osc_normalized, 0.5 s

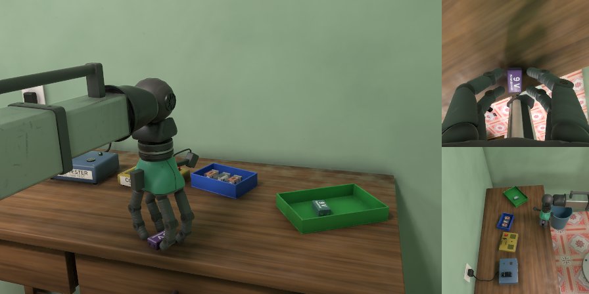R 404 577 20, 0 0 -100, 66 -75 0, 39, tips 19 -28 146, 18 28 147, -18 28 146, -18 -28 146. Camera 450 -146 411, 8 95 -30, 100 -10 -2

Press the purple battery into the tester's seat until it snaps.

[0.000, 0.000, 0.000, 0.000, 0.000, 0.000, 0.56, 0.000, 0.037, 0.000, 0.000, -0.042, 0.000, 0.000, -0.038, 0.000, 0.000, 0.035, 0.000]
